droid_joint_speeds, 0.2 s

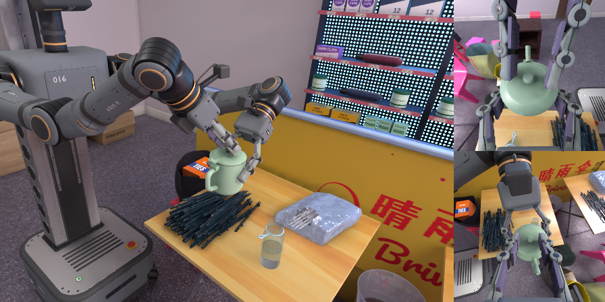R joints 81 -12 44 35 -102 -50, 680 39 414, 15 63 -76, 97 -24 0, 36. L joints 76 1 35 54 -103 -74, 683 46 349, 0 -79 -62, -100 0 0, 76. Torso joints 446. Camera 1024 -418 678, -53 72 -44, 79 62 5

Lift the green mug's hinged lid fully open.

[0.00, 0.00, 0.00, 0.00, 0.00, 0.00, 0.93, 0.00, 0.00, 0.00, 0.00, 0.00, 0.00, 0.40, 0.000]
